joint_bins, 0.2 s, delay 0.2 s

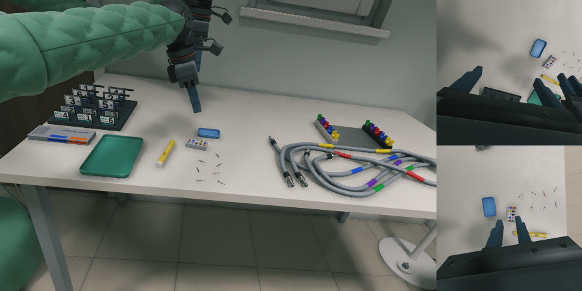R joints 76 38 -78 98 -118 84 -122, 882 -145 909, 34 0 -94, 0 -100 0, 26. L joints 67 17 -51 84 61 -116 52, 882 34 976, 0 0 -100, 0 -100 0, 110. Torso joints 625. Camera 824 -784 1178, 18 84 -51, 98 -12 14

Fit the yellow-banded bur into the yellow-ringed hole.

done
